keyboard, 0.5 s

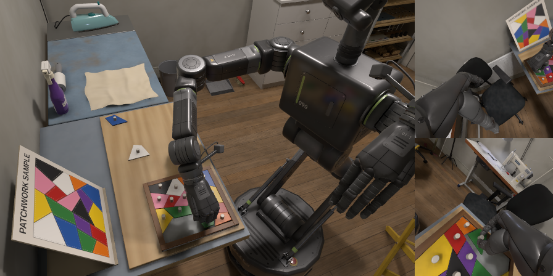R 33 766 440, 0 100 0, 52 0 -85, 1, tips 15 35 124, 16 58 126, 7 44 67, -10 41 60, -22 40 53. L 292 423 311, 0 100 0, 80 0 60, 96, tips 15 12 123, 21 -106 124, 4 -106 125, -13 -107 122, -28 -104 102. Camera 819, 3 71 71, 100 -5 0

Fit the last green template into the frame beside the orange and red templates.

R> f1 x1
